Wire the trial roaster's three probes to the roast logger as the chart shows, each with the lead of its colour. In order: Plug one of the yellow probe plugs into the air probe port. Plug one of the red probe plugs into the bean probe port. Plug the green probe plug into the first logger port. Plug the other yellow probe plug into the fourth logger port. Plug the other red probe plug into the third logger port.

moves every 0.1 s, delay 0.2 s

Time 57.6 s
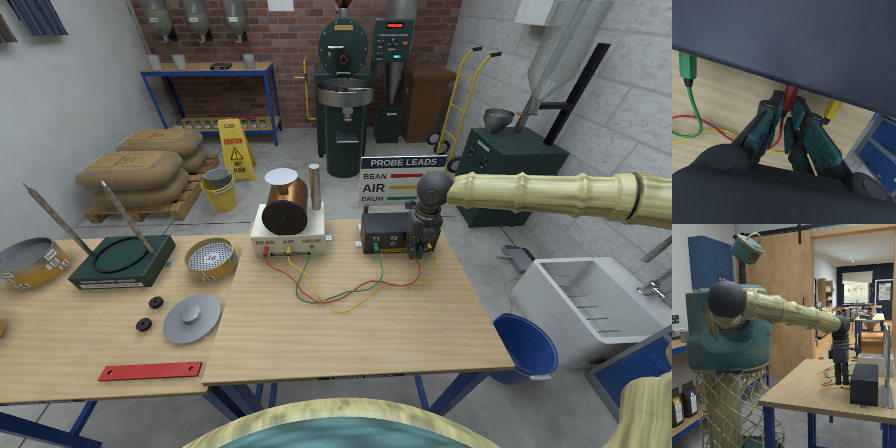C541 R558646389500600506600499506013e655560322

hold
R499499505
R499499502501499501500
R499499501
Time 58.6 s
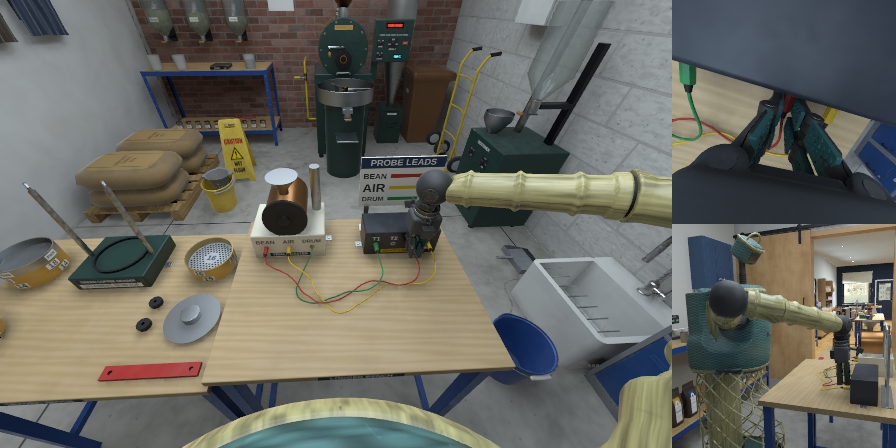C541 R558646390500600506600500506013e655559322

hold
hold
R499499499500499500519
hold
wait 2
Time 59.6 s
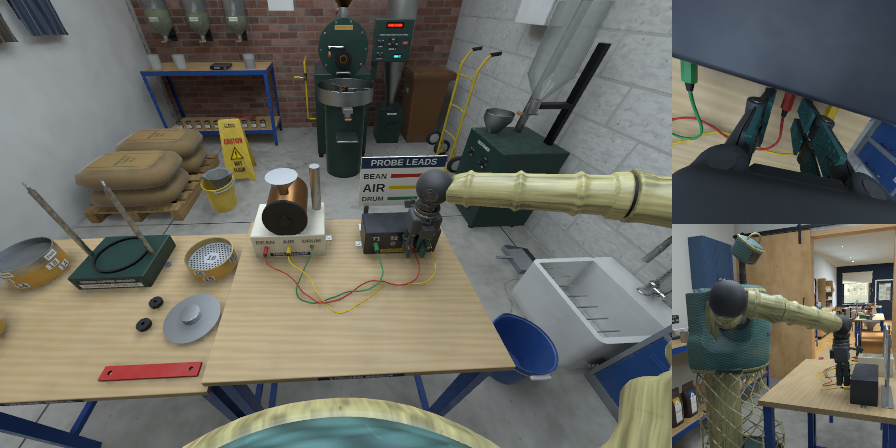C541 R558644388500600505600500507032e655558321

R501461465500500500540
R502457459500501500527
R502458457500501500540
R502459458
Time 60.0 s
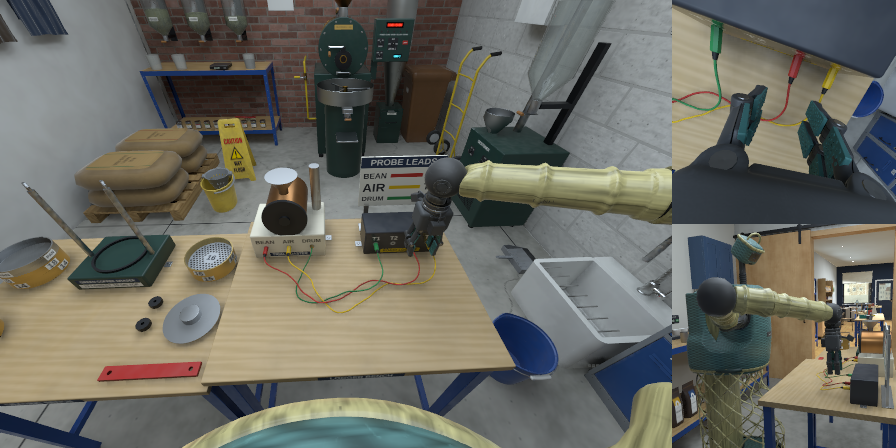C541 R559627374500600506600500506078e662556310

R501466465499500499524
R500475475
R500485485
hold
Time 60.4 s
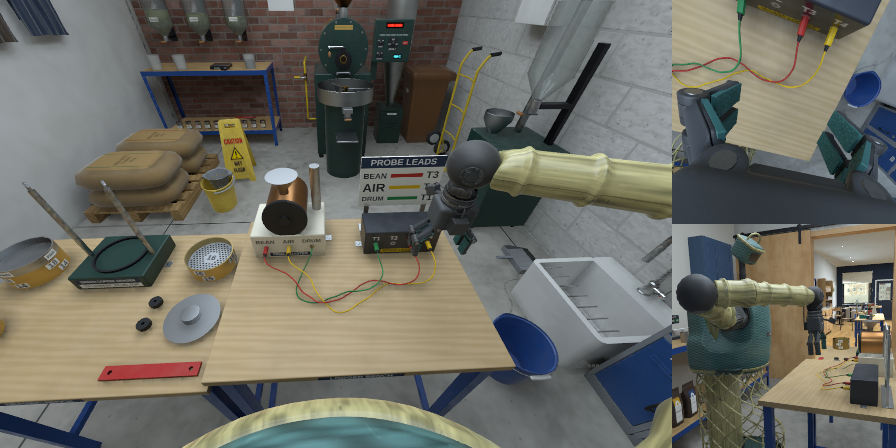C541 R559612359500600507600500506112e667554301

hold
R499500500
hold
hold
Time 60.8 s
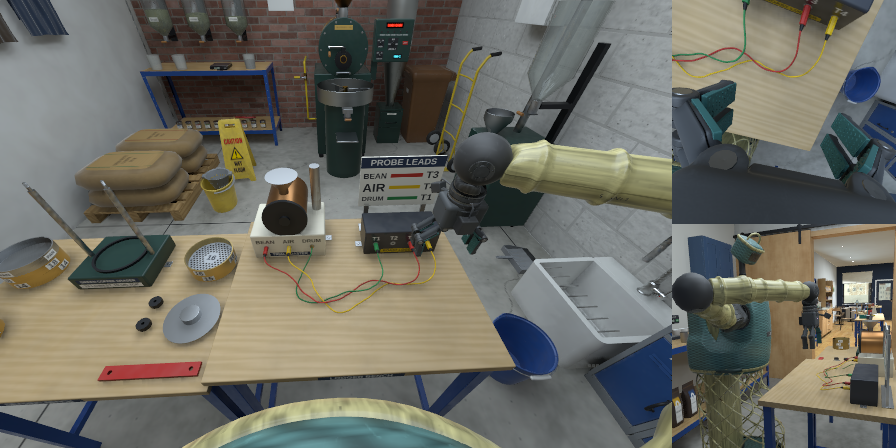C541 R559611357500600506600500506112e667553300

hold
hold
hold
hold
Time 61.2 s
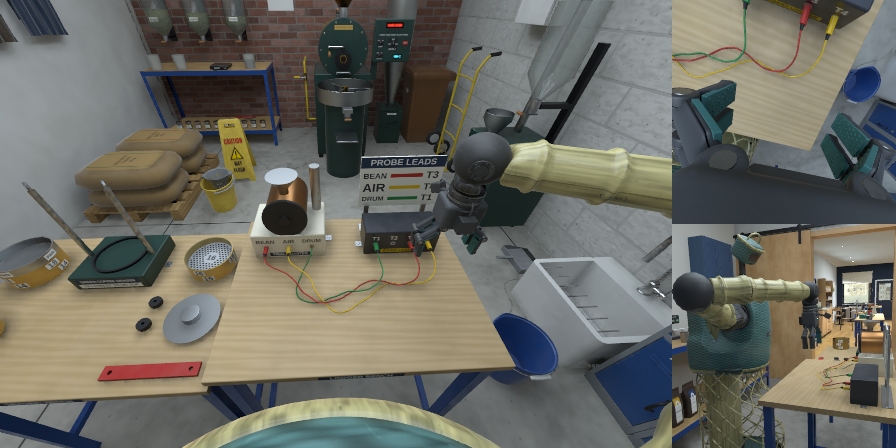C541 R559611357500600506600500506112e667553300

hold
hold
hold
hold
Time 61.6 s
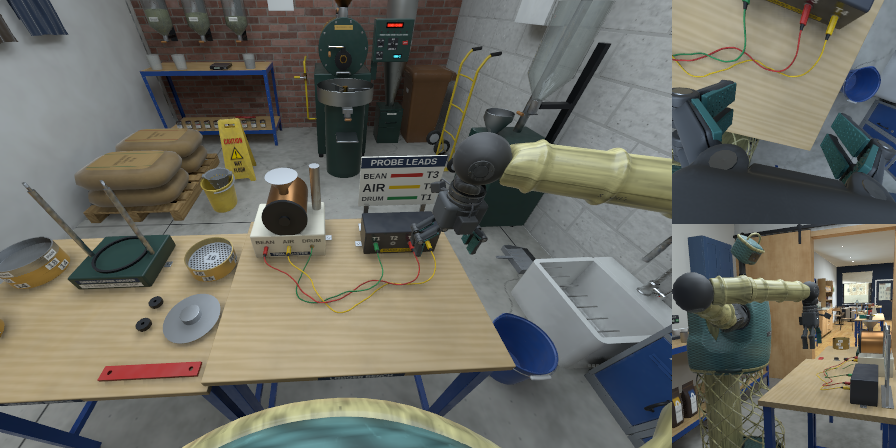C541 R559611357500600506600500506112e667553300

done
